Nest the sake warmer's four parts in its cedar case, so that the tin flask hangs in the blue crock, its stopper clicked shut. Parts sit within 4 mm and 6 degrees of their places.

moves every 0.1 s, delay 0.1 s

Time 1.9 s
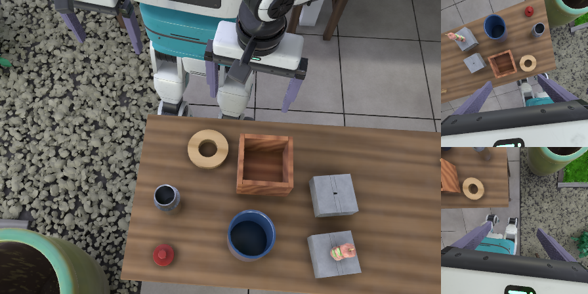C568 R437662382500600500403500524128e369596414 L515646336500600500403500523128e579591373

R478500493 L501514482499500500500
R467500489 L501522472498500501500
R461500487 L502528465497500501500
R467500489 L503531461497500501500e495511486
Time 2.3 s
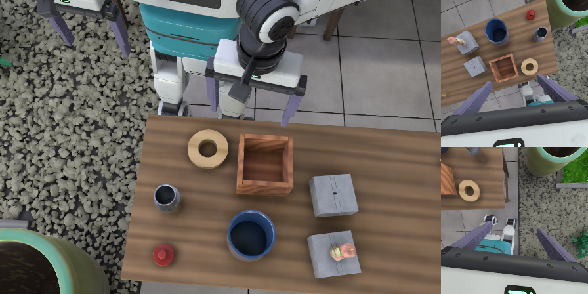C568 R426662378500600500403500524128e362602420 L516653326499600498403500523128e579595367

R477501492 L502532460496500501500e494511485
R488500496 L502532460496500501500e496520480
L503532459496500501500e495522480
L503532459496500501500
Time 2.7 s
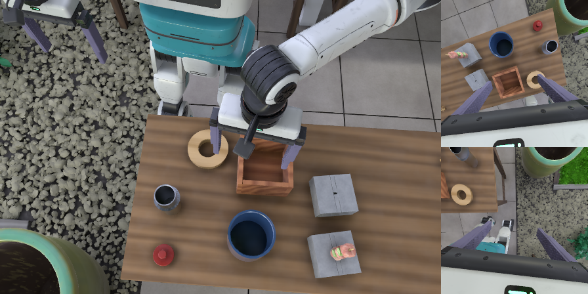C568 R417662376501600500403500523128e359605422 L517667309498600494403500524128e576603359

L502531460496500501500
L502531460496500501500
L502531459496500501500
L502531462496500501500e490524483
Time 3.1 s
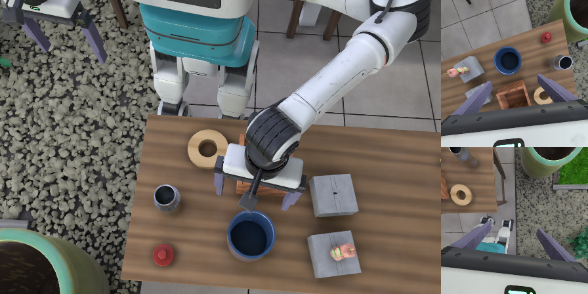C568 R418662376500600500403500524128e359605422 L518682291497599490403500524128e571611351

L501530467
L501526479497500500500
L500520491
L500510498
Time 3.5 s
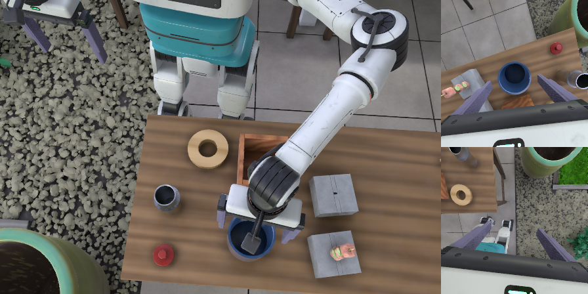C568 R418662375500600500403500524128e359605422 L519694279497599486403500524128e568619347

L500503500
hold
hold
L499507500
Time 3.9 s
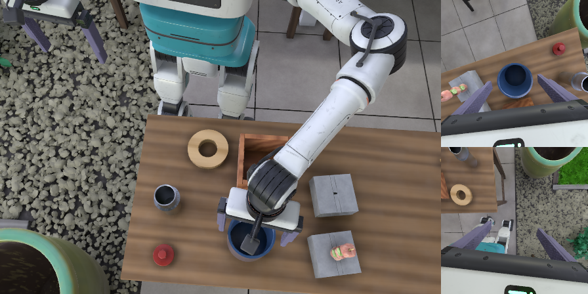C568 R418662376500600500403500524128e359605422 L519696279497599485403500524128e568619347

L499516500
L500521500
L500520500
L500516500
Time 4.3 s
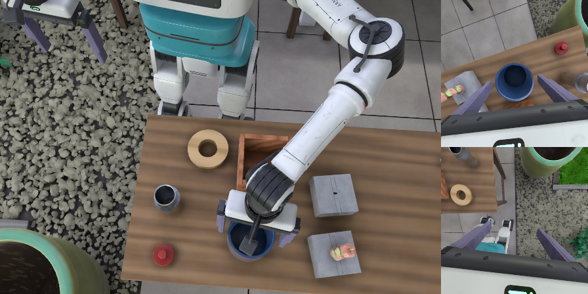C568 R418662376500600500403500524128e359605422 L519704279497599485403500524128e568623346

L500510500
L500505500
hold
hold
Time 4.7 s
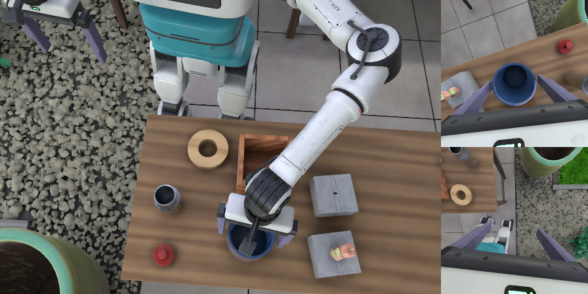C568 R418662376500600500403500524128e359605422 L519707279497599485403500524128e568624345

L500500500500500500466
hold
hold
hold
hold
